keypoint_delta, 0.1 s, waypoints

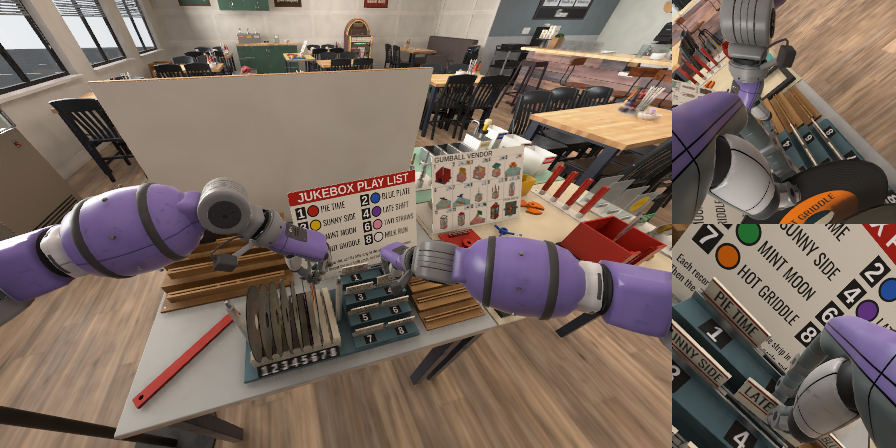R 149 513 359, 11 99 9, -39 -4 92, 0, tips 15 40 124, 20 54 125, 5 52 125, -13 50 121. L -47 391 267, 6 100 1, -99 6 -15, 0, tips 15 -40 124, 20 -52 126, 4 -52 124, -13 -50 121. Base. Head 6 42. Camera 639, 0 67 74, 100 0 0

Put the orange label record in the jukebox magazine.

R502504498498501502498500502t500512496i500492497m500497499r501499499 L500501499503499500503499500t501486495i500509496m500501500r500502500 B500500500 E500500
